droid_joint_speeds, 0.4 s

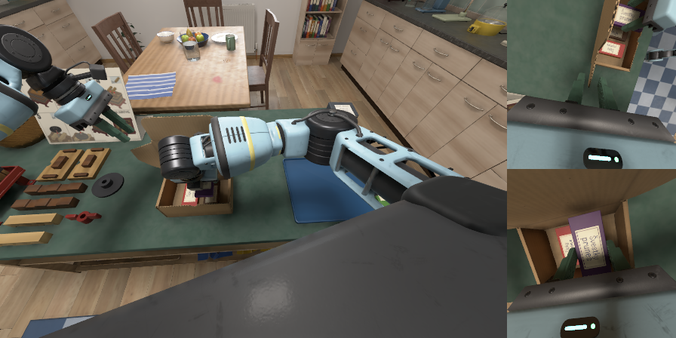R joints 102 6 -89 93 55 -93 101, 506 29 123, 34 -8 -94, -26 -97 -1, 54. L joints 110 28 -67 60 94 -97 -73, 633 194 258, -7 -34 -94, -97 26 -3, 25. Torso joints 401. Base. Head -19 54. Camera 185 -24 576, 56 -19 -81, -32 -95 0

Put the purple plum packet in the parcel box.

[-0.11, -0.02, -0.06, -0.10, -0.11, 0.10, -0.01, 0.59, 0.00, 0.00, 0.00, 0.00, 0.00, 0.00, 0.00, 0.77, 0.000, 0.000, 0.000, 0.000, 0.00, 0.00]
